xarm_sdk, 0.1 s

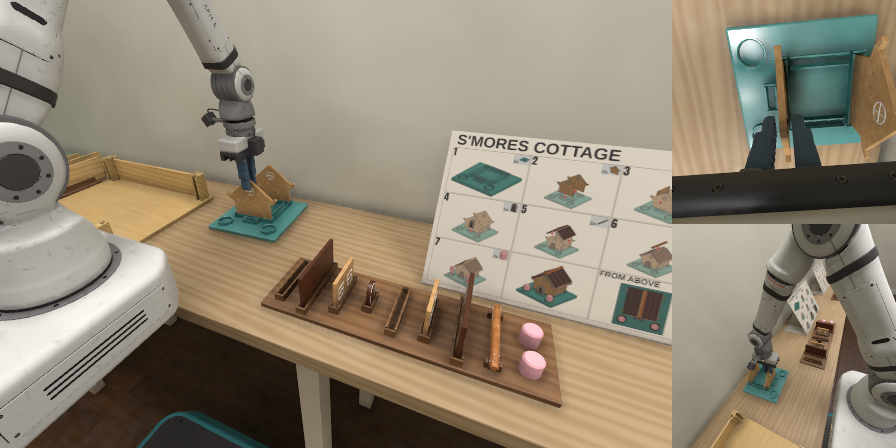R 485 -10 115, 0 0 -100, 100 6 0, 15. Camera -109 -502 448, 78 35 -52, 40 -92 -1
arm.set_servo_cartesian([484.6, -9.9, 115.4, 180.0, -0.1, 93.7])
arm.set_gripper_position(116)

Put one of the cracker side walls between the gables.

arm.set_servo_cartesian([484.7, -9.9, 121.2, 179.9, -0.1, 93.7])
